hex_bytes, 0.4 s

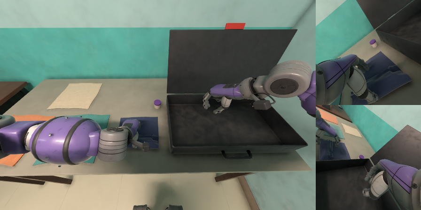R 226 342 281, 0 100 0, -64 0 77, 22, tips 15 28 124, 24 65 126, 6 65 125, -10 40 66. L -99 462 213, 0 100 2, 0 2 -100, 75, tips 15 -2 124, 21 -92 125, 4 -92 125, -12 -92 121. Base. Head 0 49. Camera 520, 0 75 66, 100 0 0

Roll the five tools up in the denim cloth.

800800800800800800C52800800800800800800800800800800800800805875900831802800384800800800800800800800800800800800800800800800800800
